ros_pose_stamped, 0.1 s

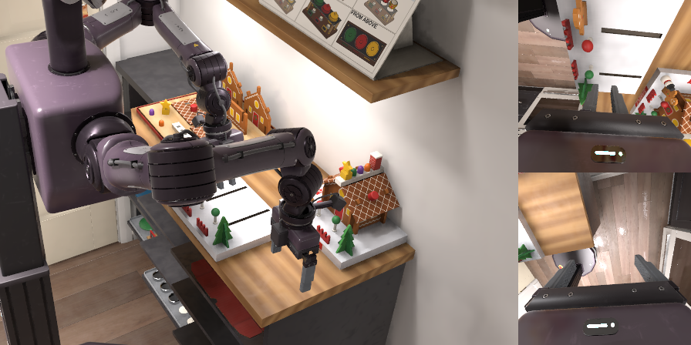R 363 -400 192, 0 0 -100, 0 -100 0, 110. L 396 -24 130, 3 -33 -94, 100 10 0, 22. Base. Camera -205 -1249 1169, 40 70 -59, 89 -45 6
right_pose: {position: {x: 0.3631, y: -0.3996, z: 0.1918}, orientation: {x: -1.000, y: 0.000, z: 0.001, w: 0.001}}
right_gripper: {position: 0.1100}
left_pose: {position: {x: 0.3963, y: -0.0242, z: 0.1296}, orientation: {x: 0.663, y: 0.729, z: -0.114, w: 0.126}}
left_gripper: {position: 0.0224}
base: {forward: 0.0000, left: 0.0000, turn_left: 0.000}

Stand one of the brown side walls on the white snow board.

right_pose: {position: {x: 0.3632, y: -0.4000, z: 0.1915}, orientation: {x: -1.000, y: 0.000, z: 0.001, w: 0.000}}
left_pose: {position: {x: 0.4210, y: 0.0219, z: 0.1279}, orientation: {x: 0.663, y: 0.729, z: -0.113, w: 0.125}}
base: {forward: 0.0001, left: 0.0000, turn_left: 0.000}
